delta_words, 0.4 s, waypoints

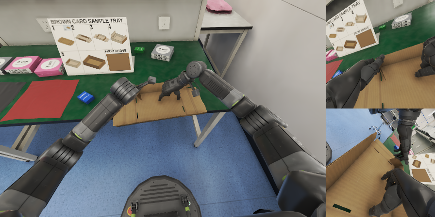R 39 513 427, -2 99 13, -100 -1 -10, 62, tips 15 -6 124, 14 97 126, 6 44 73, -10 40 65, -21 39 59. L -118 485 395, 18 98 8, 44 0 -90, 0, tips 64 -96 80, 23 -80 105, 5 -84 111, -13 -78 105, -32 -68 91. Base. Head -6 46. Camera 529, 1 82 58, 100 -2 0

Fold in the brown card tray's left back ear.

R right 3 down 16 near 1 tipnear 1 close 1t500502501i500502500m500500500r500500500l500500500 L left 40 up 3 near 8 cw 1t500500499i501499500m500500500r500501500l500500500 B500500500 E499500
